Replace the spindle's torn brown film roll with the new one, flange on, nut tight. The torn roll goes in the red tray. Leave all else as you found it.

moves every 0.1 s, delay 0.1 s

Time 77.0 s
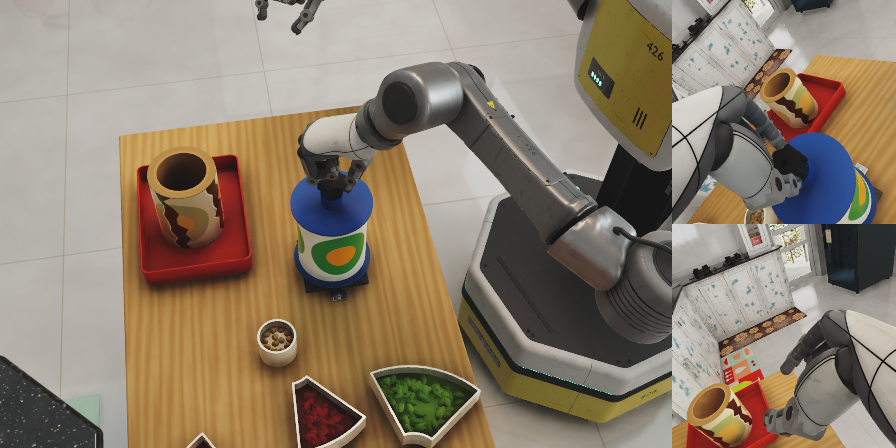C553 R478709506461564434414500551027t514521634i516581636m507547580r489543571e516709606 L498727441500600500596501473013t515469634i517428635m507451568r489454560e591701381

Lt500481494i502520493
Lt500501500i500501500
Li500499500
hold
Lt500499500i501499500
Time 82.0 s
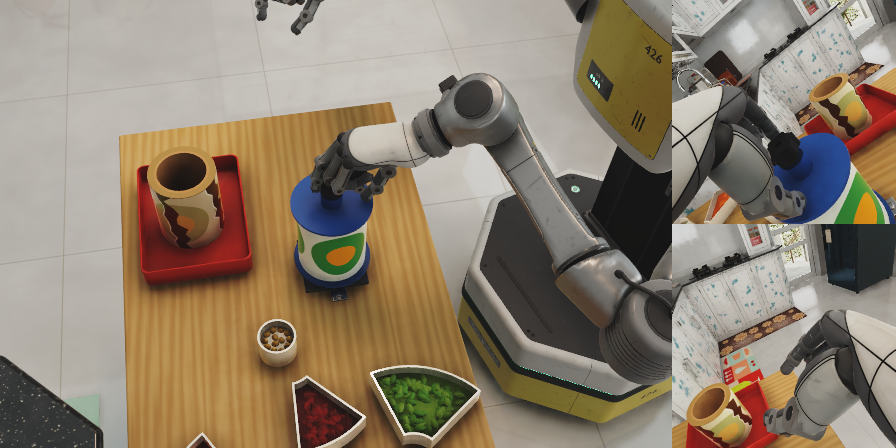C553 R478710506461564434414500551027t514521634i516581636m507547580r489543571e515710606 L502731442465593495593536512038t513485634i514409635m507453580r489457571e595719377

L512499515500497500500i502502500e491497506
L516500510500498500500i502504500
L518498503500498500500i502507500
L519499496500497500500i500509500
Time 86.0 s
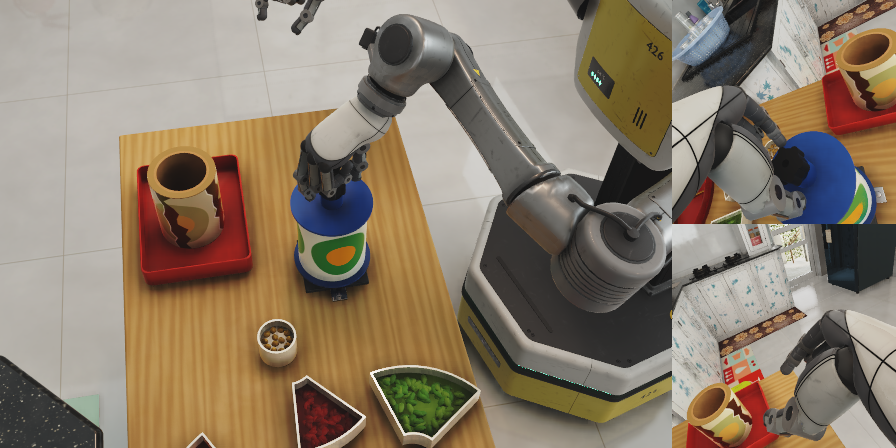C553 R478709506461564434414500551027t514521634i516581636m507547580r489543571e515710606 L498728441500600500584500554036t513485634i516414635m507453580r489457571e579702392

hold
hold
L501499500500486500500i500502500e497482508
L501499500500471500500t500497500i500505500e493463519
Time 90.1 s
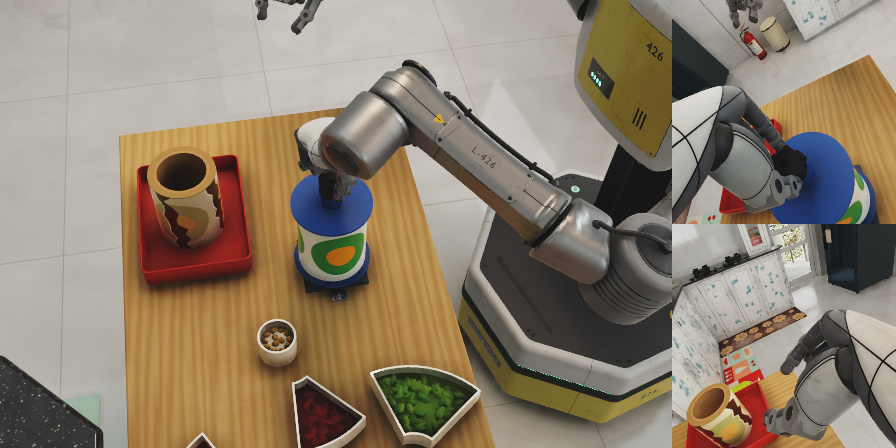C553 R478709507461564434414500551027t514521634i516581636m507547580r489543571e515711606 L498728441500600500545500411014t515470633i516428635m507452568r489453560e586699386

Lt501475491i505530488
L500499499500504500500t500491498i501510498
Lt500501500i500499500
hold
L500499500t500501500
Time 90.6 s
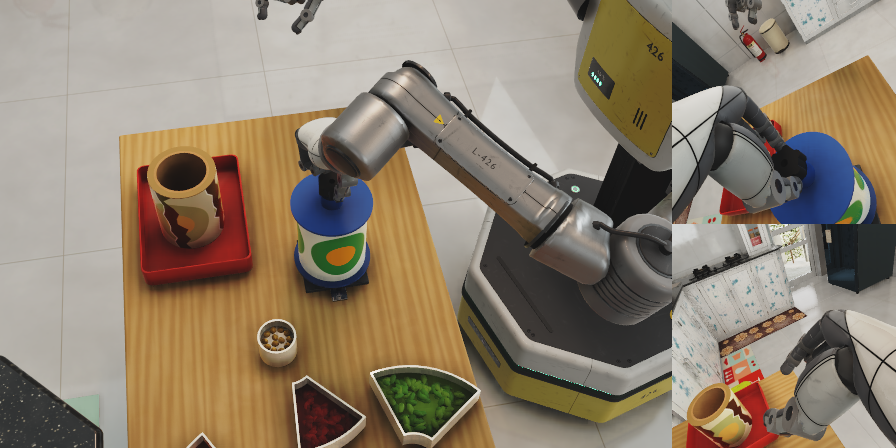C553 R478709507461564434414500551027t514521634i516581636m507547580r489543571e515711606 L498728441499600501544501410016t515471633i516426636m507452568r489453560e586700386

Lt500501500i500501500
Lt500501500i500498500
Lt499504500i500494500m500501504r500501503
Lt499508500i501490500m500502507r500503506
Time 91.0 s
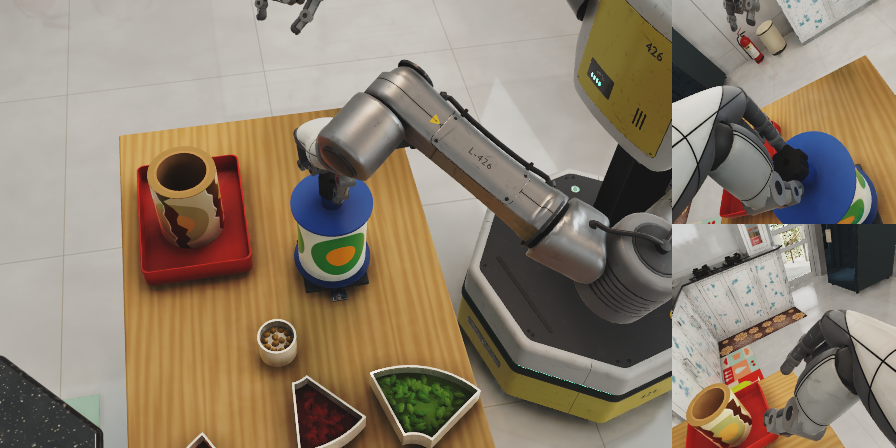C553 R478710507461564434414500551027t514521634i516581636m507547580r489543571e515711606 L498728441499600500542501409021t514475634i515425636m507452568r489453560e585700386

Lt499509500i501493500m500502508r500503507
Lt499505500m500500507r500502507
Lt500501500m500499505r500501505
L502497500m500499504r500500504
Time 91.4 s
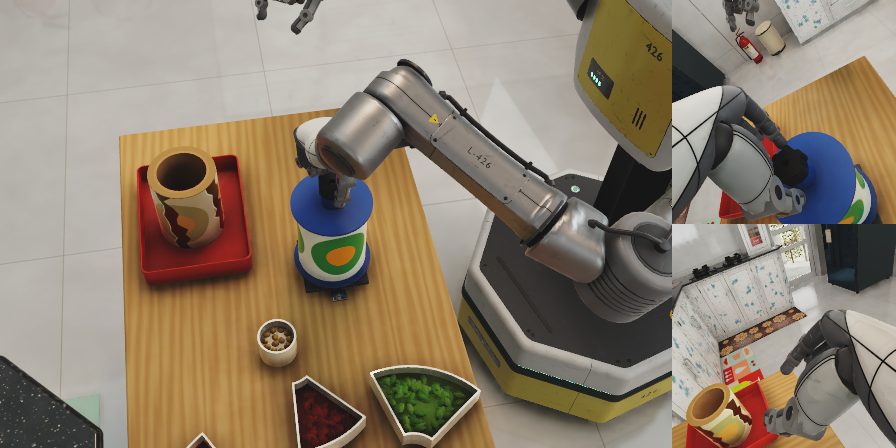C553 R478710507461564434414500551027t514521634i516581636m507547580r489543571e515711606 L498728441500600500542500409032t513483634i516416636m507454577r489456568e585700386

L501487500
L502476499500500501500
L507469496499500506500e509485496
L512468493499499511500
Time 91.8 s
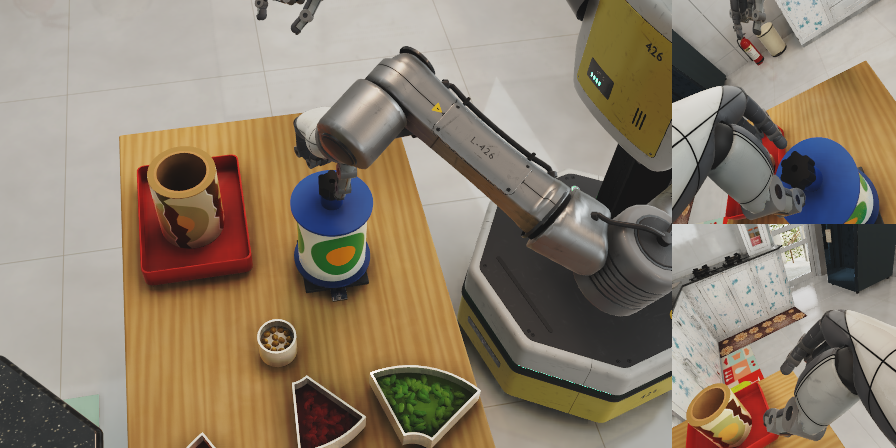C553 R478710507461564434414500551027t514521634i516581636m507547580r489543571e515711606 L498721441498600500542501409032t513483634i516416636m507453580r489456571e585697387

L516474489499499515500
L518481488498500517500
L518486488498500517500
L518487489499500517500
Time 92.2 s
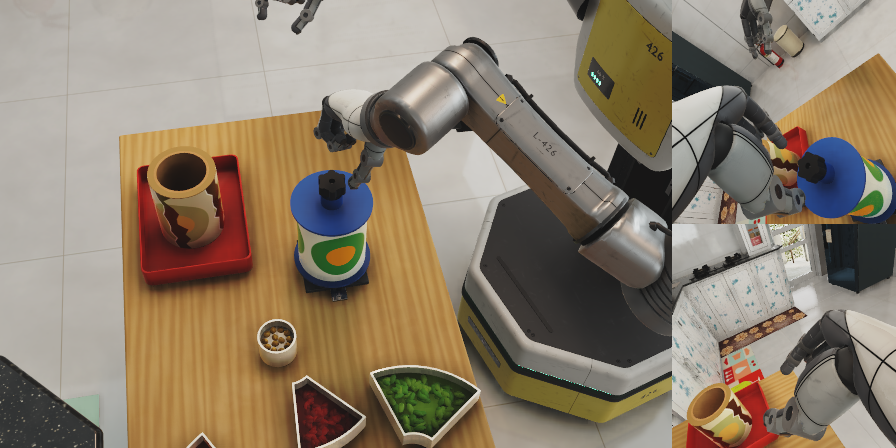C553 R478709507461564434414500550027t514521634i516581636m507547580r489543571e515711606 L504711436475597497541508409032t513483634i516416636m507453580r489456571e596694379

L518487489499501518500
L518487489498501518500
L516488490498500516500e530504485
L513490492499500513500
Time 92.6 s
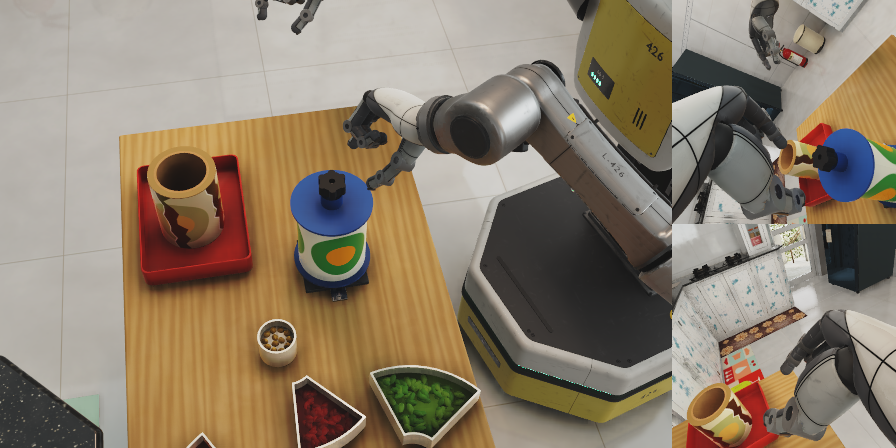C553 R478709507462564434414500550027t514521634i516581636m507547580r489543571e515711606 L510705431450587495538516409032t513483634i516416636m507453580r489456571e610697370

L508494495500500507500
hold
hold
hold
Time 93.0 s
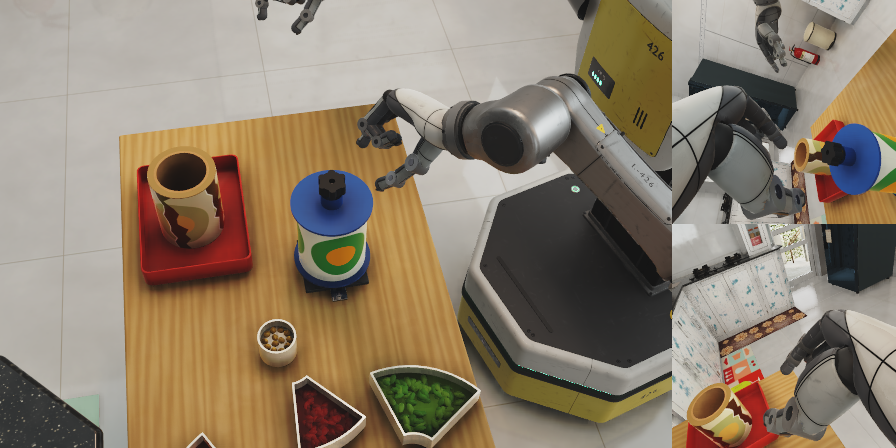C553 R478710506461564434414500551027t514521634i516581636m507547580r489543571e515710606 L512703429443582494536519409032t513483634i516416636m507453580r489456571e618697366

hold
hold
L501499501
L501499502
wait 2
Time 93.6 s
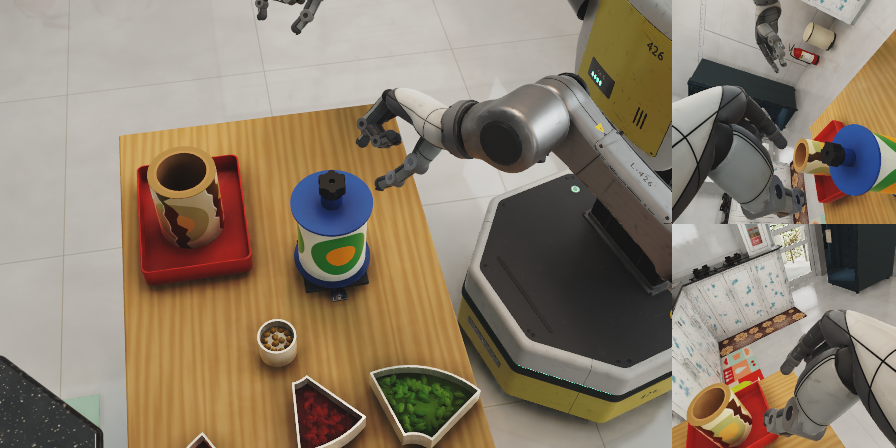C553 R478709506461564434414500551027t514521634i516581636m507547580r489543571e515710606 L512703430443582494536519409032t513483634i516416636m507453580r489456571e618697367

hold
hold
hold
hold
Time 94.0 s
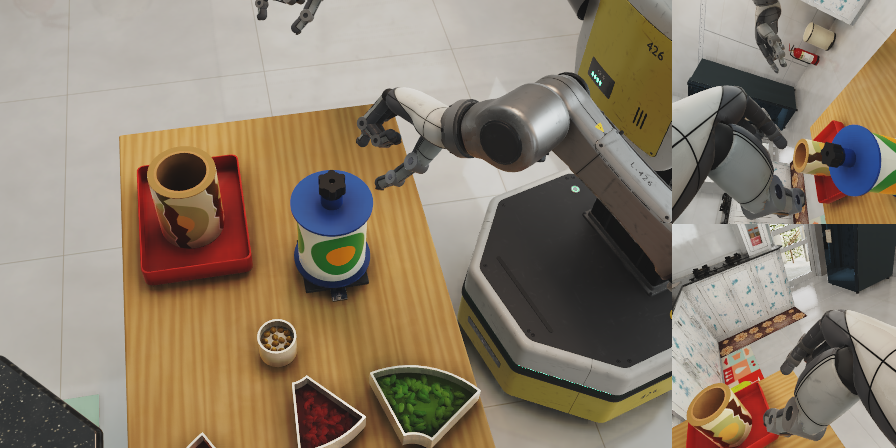C553 R478709507461564434414500551027t514521634i516581636m507547580r489543571e515710606 L512703430443582494536519409032t513483634i516416636m507453580r489456571e618697367

hold
hold
hold
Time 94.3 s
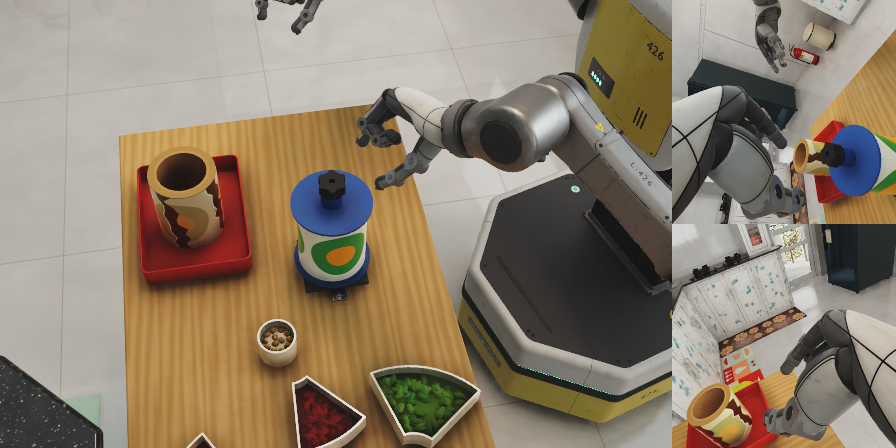C553 R478709507461564434414500551027t514521634i516581636m507547580r489543571e515710606 L512703430443582494536519409032t513483634i516416636m507453580r489456571e618697367

hold
hold
hold
hold
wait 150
done
